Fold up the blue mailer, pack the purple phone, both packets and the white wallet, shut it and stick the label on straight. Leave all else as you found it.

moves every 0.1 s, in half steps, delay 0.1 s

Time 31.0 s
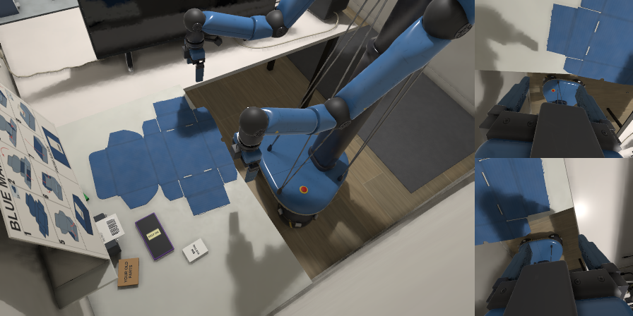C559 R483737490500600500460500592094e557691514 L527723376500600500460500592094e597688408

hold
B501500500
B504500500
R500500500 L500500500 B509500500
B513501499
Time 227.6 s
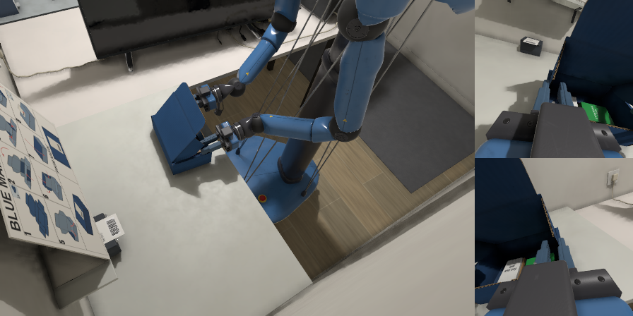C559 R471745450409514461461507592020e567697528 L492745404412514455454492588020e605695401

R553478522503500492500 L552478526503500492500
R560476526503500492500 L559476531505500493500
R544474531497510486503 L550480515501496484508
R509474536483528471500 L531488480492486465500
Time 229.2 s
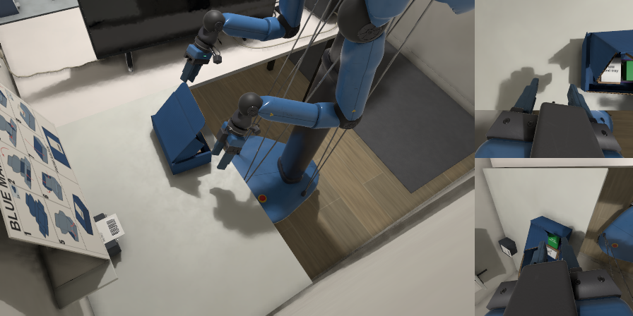C559 R476727468466583456556556561030e569698521 L508737387464587467474524593060e608695415

R490472462438456460500 L467492485518552498500
R493470461434454462500 L466494486517554504500
R492468465433456464500 L465494488513552509500
R494468474441464466500 L472494491509544511500
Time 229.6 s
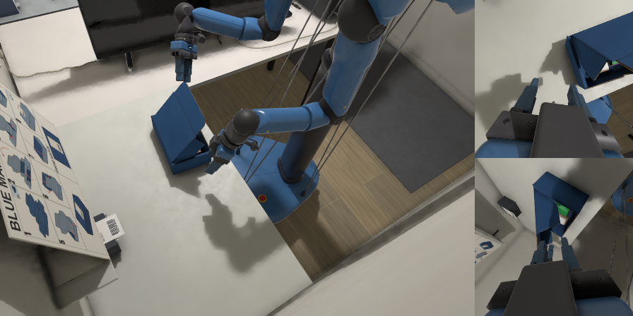C559 R474722461502563422557563553030e548698516 L501736384460591492507512599060e596697418

R496472481449472468500 L478494492506536512500
R499476484453476470500 L482496495504532512500
R498478489458480473500 L480494494504536515500
R497488493477490484500 L472492491509546523500
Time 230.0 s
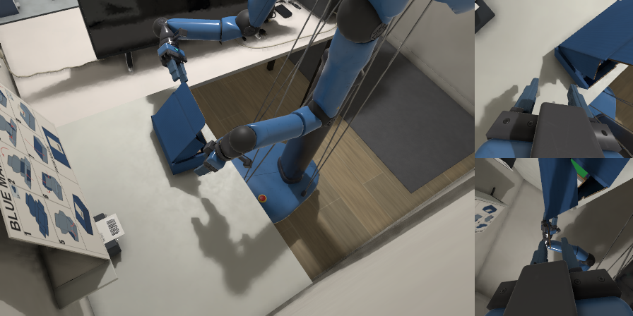C559 R473715455538514409563568537030e529694515 L495734382452587514540507591060e589698416

L469490488508548527500
L481494492504530519500
L494498498502512508500
hold
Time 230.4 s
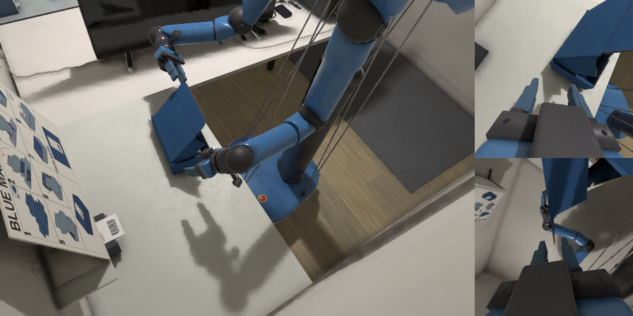C559 R472714454543502410566567533030e524692514 L489733380446577533564512576060e582698411

hold
hold
R500500500
R502500494501500498500 L489500498498504499500
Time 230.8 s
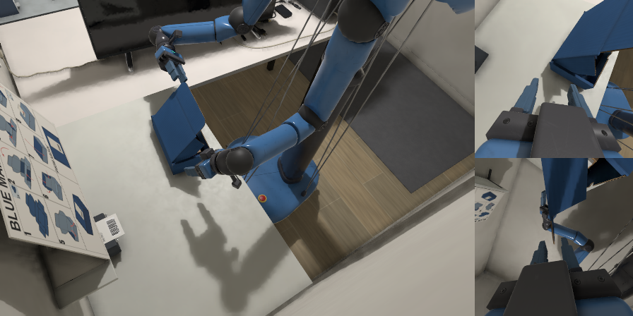C559 R472714455542502409566567533030e524692514 L489733380446577534565512575060e581698411

R505498482502498494500 L458502493497518498500
R509498470501498491500 L431504491496530495500
R508498464501500491500 L420506496495532494500
R507498468501500491470 L419508505493530495500
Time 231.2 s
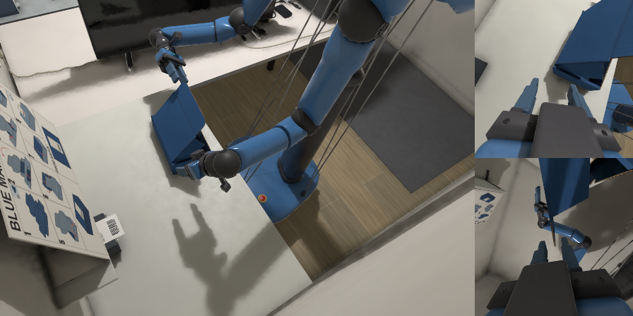C559 R474713451543501410568565534030e524692513 L481733379452578539574512566060e572698404

R506498485 L421510526493522495500
R506502499498500503500 L422512550492514497500
R511508505489500519500 L423514576488506499500
R516514509483500535500 L422516592488500499500
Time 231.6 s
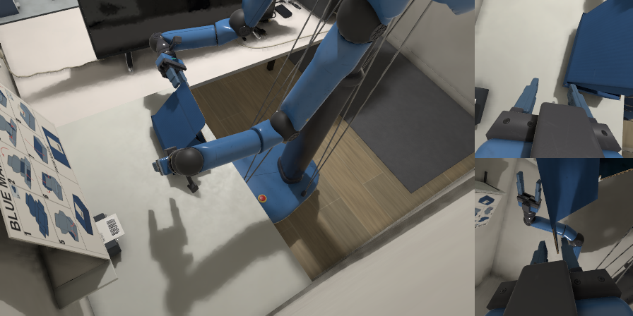C559 R475713446543500410570563534030e525692512 L463736385462582543585512551060e555693398

R518518510482500541500 L422520599490498500500
R516520509479500541500 L422520599490496500500
R514522507479500541500 L426522597490496500500
R513520506482500541500 L439530585490496500500
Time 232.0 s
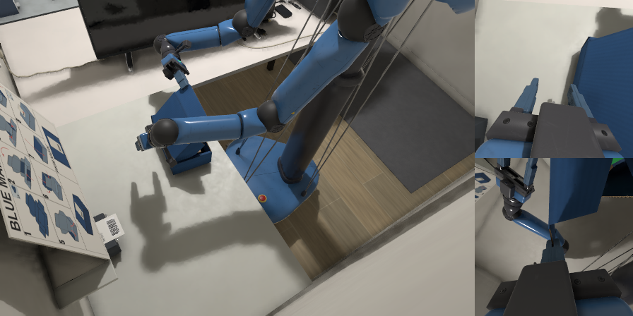C559 R478717448543500410549584523002e528693513 L445741406463586536585516550060e545690403

R511520505481500542500 L473550557
R508522506481500542500 L505558532
R508520503481500542500 L524536519499500502500
R506518502481500542500 L526510511
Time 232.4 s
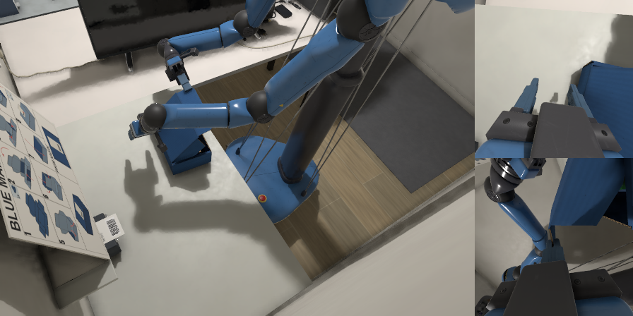C559 R481722450544500410521597510002e529694513 L438750420463587532585518550060e539687408

R503518502481502542500
R500518500481502542500 L504498501
R497518498481500542500 L502500501
R494516498481500542500
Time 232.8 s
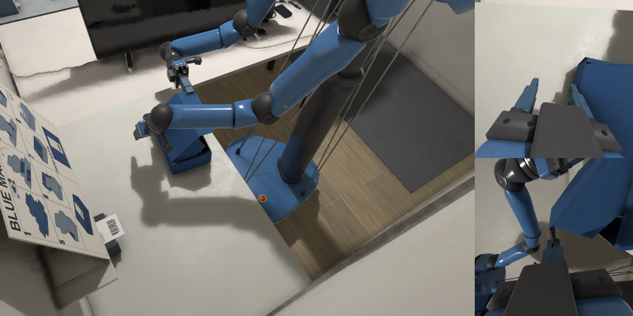C559 R481726450543500410490599495002e528693513 L442752421462587531585519550060e543689409

R495516497481500542500
R493516495481500542500
R493516495481500542500
R491514496482502541500
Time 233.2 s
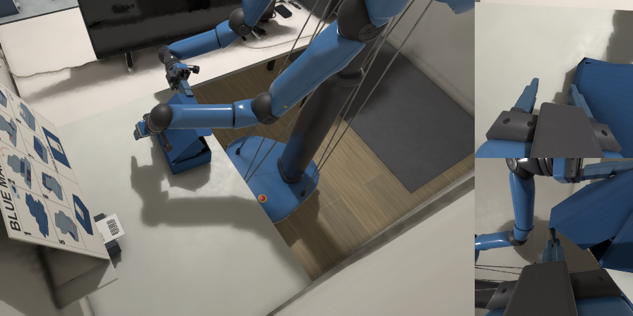C559 R480730449544500410460590480002e524692512 L442752421462587531585519550060e543689409

R489514495482502541500
R489514495481500542500
R487512494481500542500
R489510495483502535514
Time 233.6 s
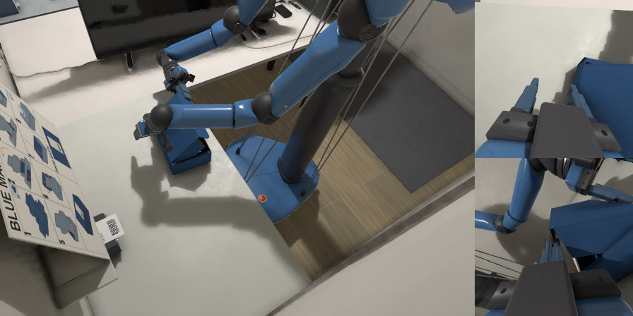C559 R478733448544500410435569468002e518689511 L442752421462587531584519550060e543689409

R493504495491502520500
hold
R498500499
hold
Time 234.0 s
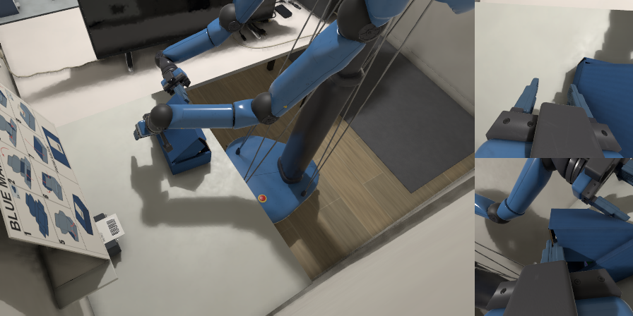C559 R477734448544500410425555463005e515687510 L441752421462587531585519550059e543689409

hold
R498500499503500495500
R501496506512500479500
R503492514518500464500
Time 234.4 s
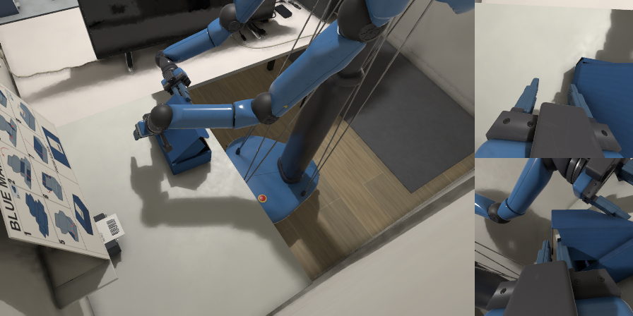C559 R477734448543500410425555464015e515687511 L441751421462587531584519550059e543689409

R500488524519500458500
R498486535521500459500
R496484541521502466500
R496484538521500483506
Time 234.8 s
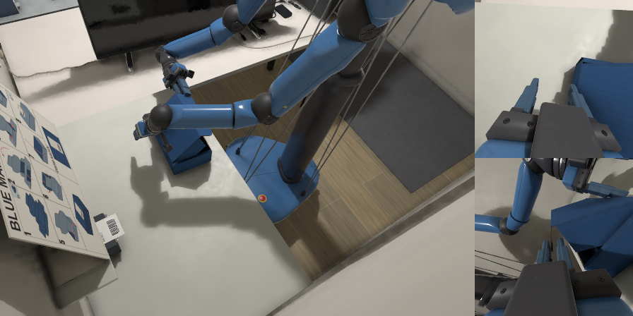C559 R477732453543500410445579474016e519689513 L441751421462587531585519550060e543689409

R498482520524494521500
R503478502525486551500
R505474493528484565513
R502470494531482572500
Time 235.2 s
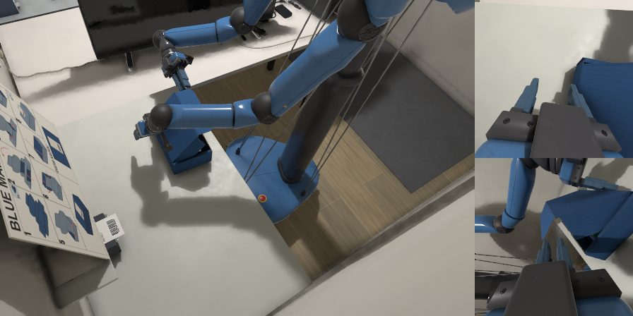C559 R476729458545517412440579485016e527693515 L442752421463587531585518550060e543689409

R501468496532482573509
R499468494533484569500
R501470488535486563506
R502474482535486555500
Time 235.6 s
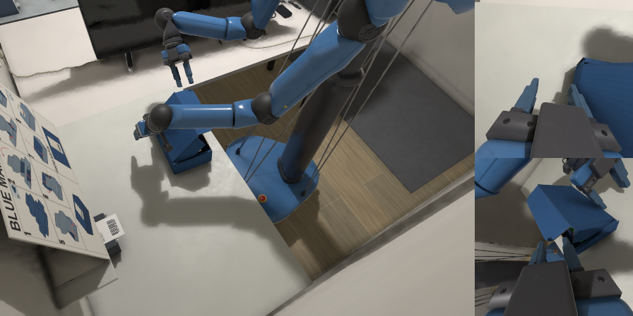C559 R477722457531564430407535490035e536696513 L442752421462587531585518550060e543689409

R504482473534484550504
R508490467537482545500
R513496460539482542503
R513502453541482543500
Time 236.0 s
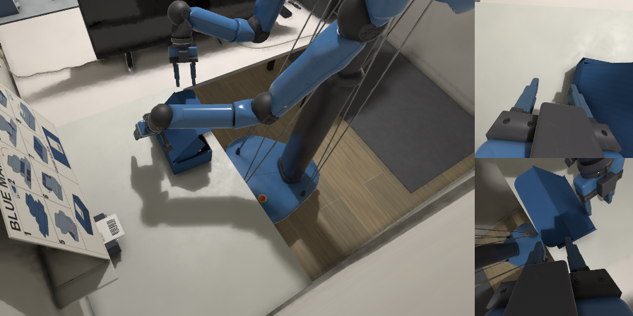C559 R478718451508588454401500483045e540696509 L442752421462587531584518550060e543689409

R514504449540480547504
R512502450534480553500
R507500461524484543500
R504500481513492523500
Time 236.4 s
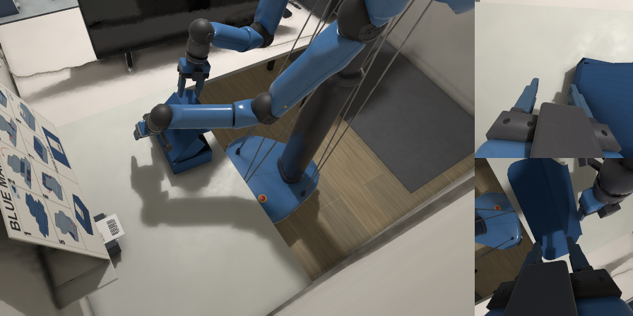C559 R480718440479596481410473465052e544696503 L442752421463587531584518550060e543689409

hold
hold
hold
R500500500
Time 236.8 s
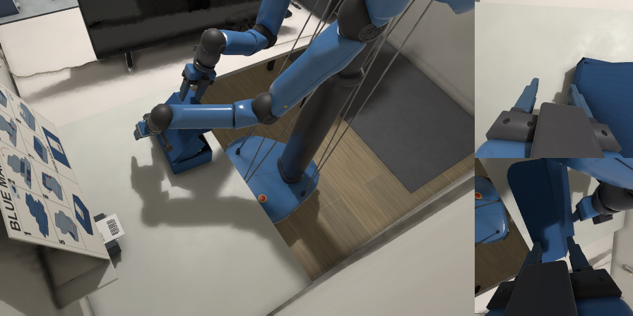C559 R481718438469594485415466460052e546696502 L442752421463587531585518550060e543689409

hold
R499504502500498500500
R497514505500494500500
R498526506
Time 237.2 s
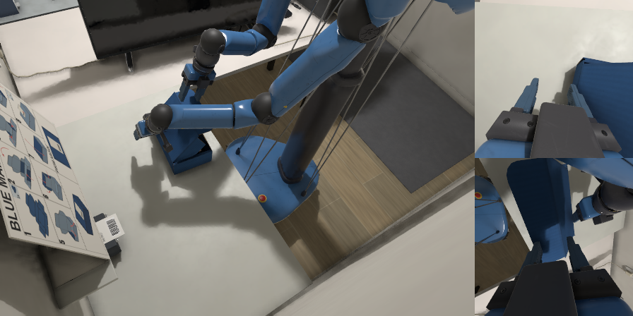C559 R481719438470594485415466459052e546696502 L442752421462587531585518550060e543689409

R501532503500498500500
R498534499
R495536497
R489536495
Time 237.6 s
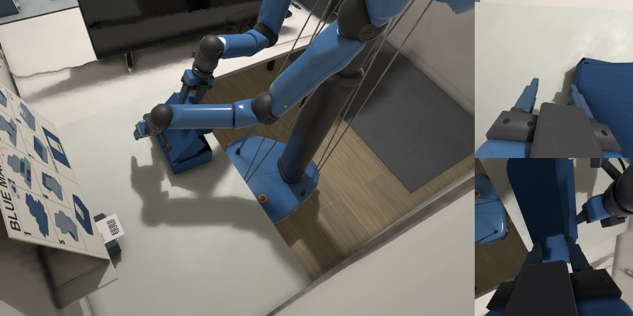C559 R480726438470594484416466457051e547697504 L442752421462587531585518550060e543689409

R484538491
R478546490
R475550487
R484542491
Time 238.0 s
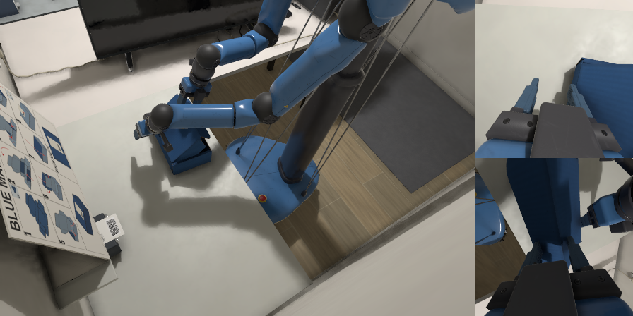C559 R477734437470594484416466457052e547697504 L441751421462587531584519550059e543689409

R494540498
R503538502
R513536506
R514530507
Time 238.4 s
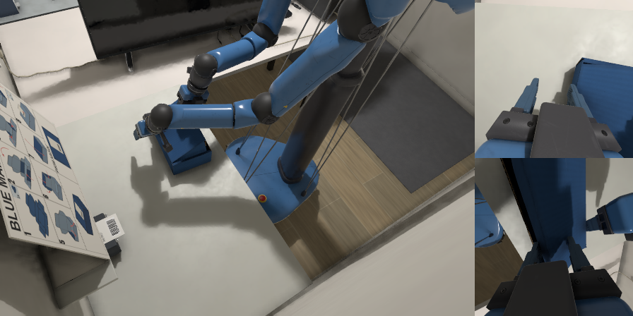C559 R476741436470594484416466457053e547697504 L441751421462587531584519550059e543689409

R507516505500500500500
hold
hold
R505508503506500487500
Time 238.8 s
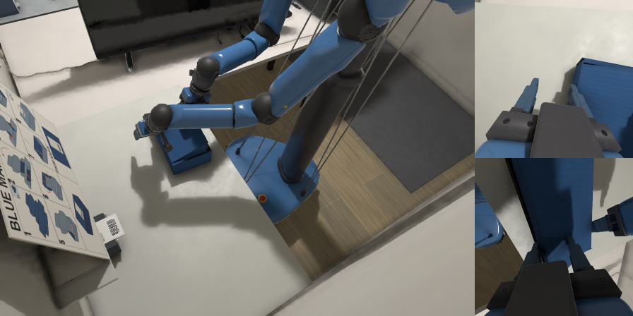C559 R478745437469594484417465457053e549697506 L442751421462587531584519550060e543689409

R510514507513500475503
R511516505515500471500
R509520504515500471500
R507522505515500471503
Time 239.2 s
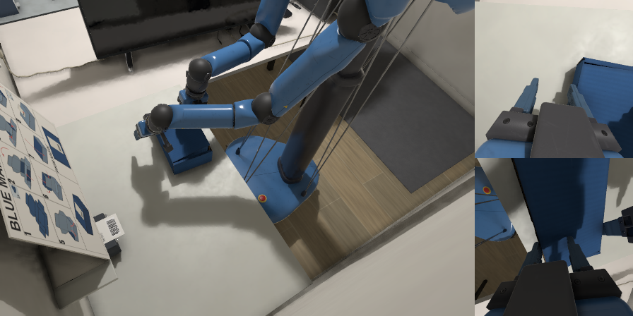C559 R480748438485599492412483455052e544696502 L442752421463587531585518550060e543689409

R507522505514500473500
R503514502509500484500
hold
hold
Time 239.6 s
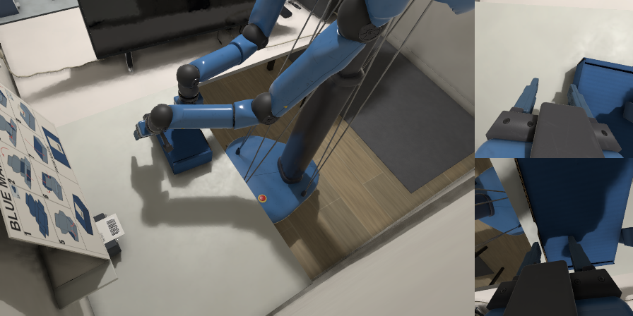C559 R480751439500600500411500454055e537693496 L442752421462587531585518550060e543689409

hold
hold
hold
R502460501500502500500 L496456492510488517496
R499424504500504500500 L492418483523478533491
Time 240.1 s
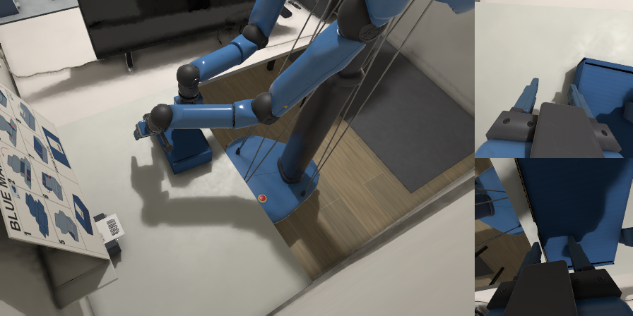C559 R481751439500600500411500454055e537693496 L442752421462587531584518550060e543689409

R495430507500510500500 L496428471531472529500
R493456510500518500497 L497454459536466518492
R489470512497520501500 L497466452539464514500
R485472514497520501500 L496470449540466516494
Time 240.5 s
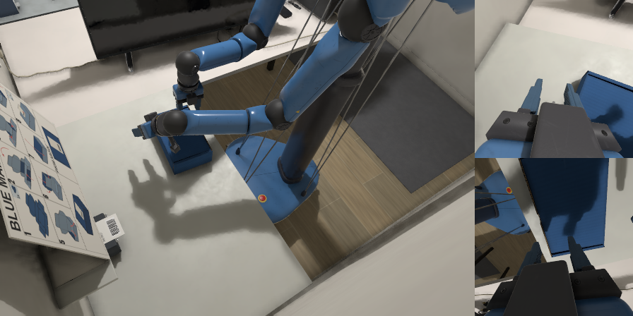C559 R480738440500600500408500461055e536693496 L440737415440571538568520571045e554694407

R486476517497524501500 L495472448541466514500
R485480519496528502500 L496472446543464512495
R484484520495528504500 L499470446544464511500
R485482521495528504496 L500472444544466511495
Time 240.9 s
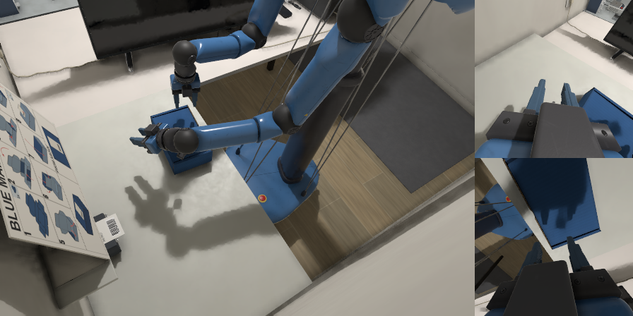C559 R477733444499600497402498479052e536693497 L439731403423551538545500590034e561696405

R485482521496530502500 L499472441543466512500
R484484520496530502500 L499476441544466511495
R482486522495530504500 L499476438545466512500
R482486522495530504497 L499476438545468512500
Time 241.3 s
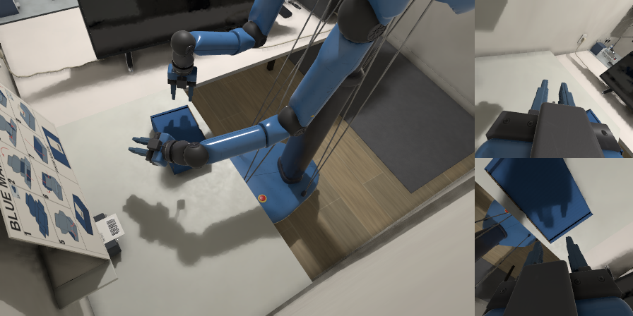C559 R473729449495600494400495501048e536694500 L439725390411533531521471593024e565696404

R484484520493530503500 L501478438545468512500
R482484522493530503500 L503482436544468511500
R482484522496530502500 L503482436544470511500
R482484522496532502497 L501484435545470512500
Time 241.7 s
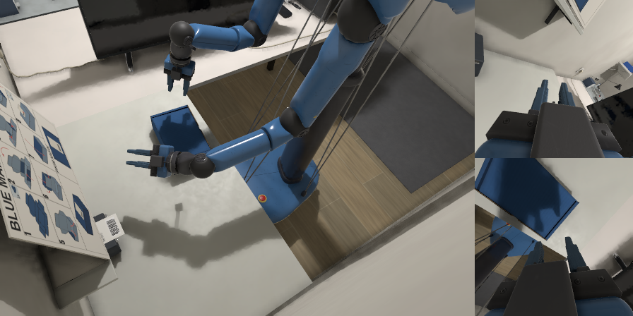C559 R469726453491599491403494525045e536694502 L439720376403517516503441581024e566697404

R484484520493532503500 L500486432545470512500
R482484522493530503500 L503488432545472512500
R482484522493530503500 L505488433545472512500
R482484522493530503497 L503490432545472512500
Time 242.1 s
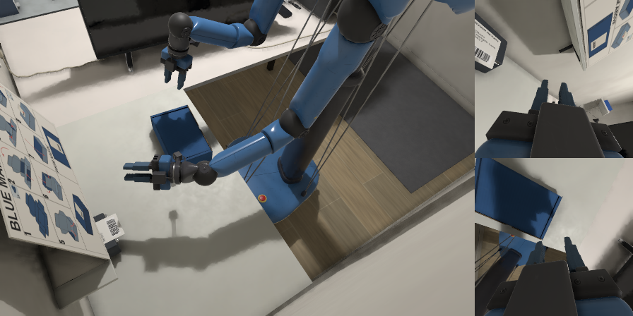C559 R465722458487598489412494547042e536695504 L440717361400506498494417555024e566696402

R484484523496530502500 L503492432547472513500
R484484523496530502500 L506492431546474515500
R482484522493530503500 L506492431544474513500
R482484522493530503495 L504492435543476512500
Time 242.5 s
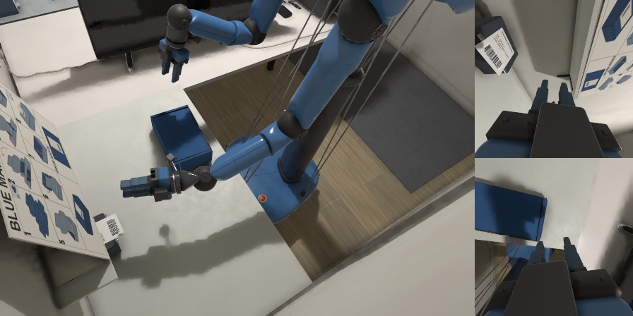C559 R462719463482598488426495567039e536695505 L441716346402500478495402520024e564696400

R477480530492540502500 L503496461526484508500
R473476535491548503500
R480482525493534503500
R492492512496514502500
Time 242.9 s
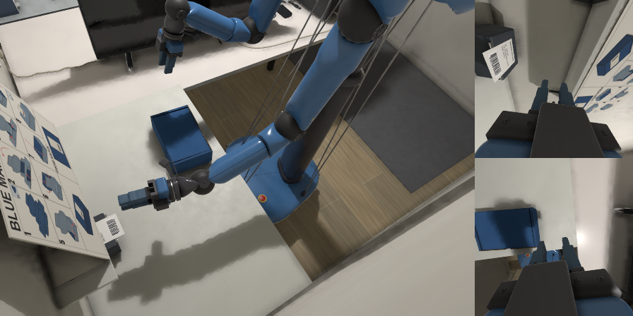C559 R457715469477597488449498586034e535695506 L441715337406500467500400500024e562695399

L500498500500500500500
hold
hold
hold
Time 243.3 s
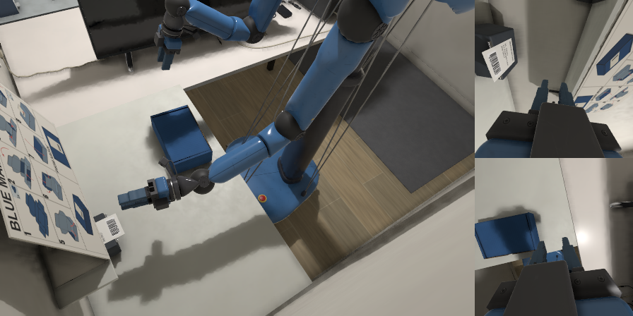C559 R456714471475596488455500589034e534695507 L441715337406500467500400500024e562695399

L502500501
R500508500e498508499 L502508501e500510500
R500524500e498524499 L500524500e500524500
R500538500e500538500 L500540500e498538499
